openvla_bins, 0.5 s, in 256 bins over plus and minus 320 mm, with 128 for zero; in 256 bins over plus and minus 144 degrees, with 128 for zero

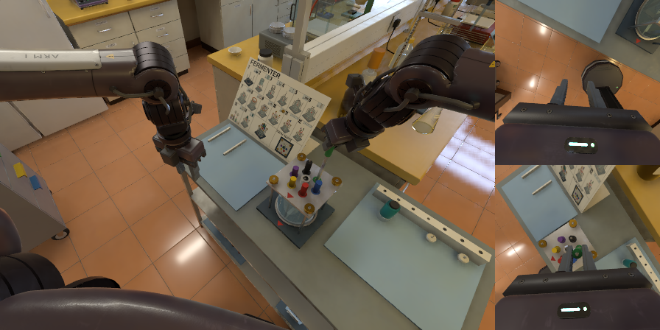R 212 -51 578, -11 26 96, 97 -20 16, 17. L -155 18 600, 0 63 78, 88 36 -30, 37. Base. Camera 750, 0 -63 -78

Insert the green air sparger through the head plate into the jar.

128 139 141 128 128 128 1 128 128 128 128 128 128 87 128 128 128
